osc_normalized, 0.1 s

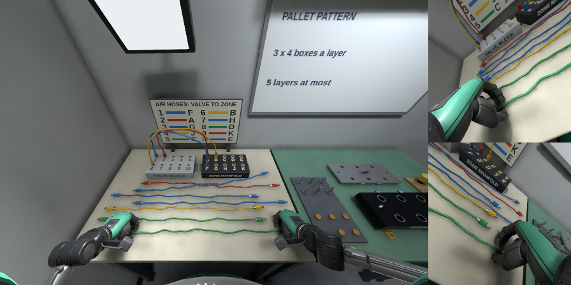R 284 -248 14, -1 3 -100, 100 1 -1, 18, tips 15 30 124, 24 63 125, 6 63 125, -10 40 66, -22 39 60. L 274 305 14, -2 -3 -100, -100 -4 2, 18, tips 15 -30 124, 24 -63 125, 6 -63 125, -9 -40 66, -21 -39 59. Base. Head 0 40. Camera 90 0 617, 76 0 -65, 0 -100 0

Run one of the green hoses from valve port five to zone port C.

[0.000, 0.000, 0.000, 0.000, 0.000, 0.000, 0.62, 0.000, 0.000, 0.000, 0.000, 0.000, 0.000, 0.000, 0.000, 0.000, 0.000, 0.000, 0.000, 0.000, 0.000, 0.000, 0.000, 0.000, 0.000, 0.000, 0.000, 0.000, 0.62, 0.000, 0.000, 0.000, 0.000, 0.000, 0.000, 0.000, 0.000, 0.000, 0.000, 0.000, 0.000, 0.000, 0.000, 0.000, 0.000, 0.000, 0.000, 0.000, 0.000]
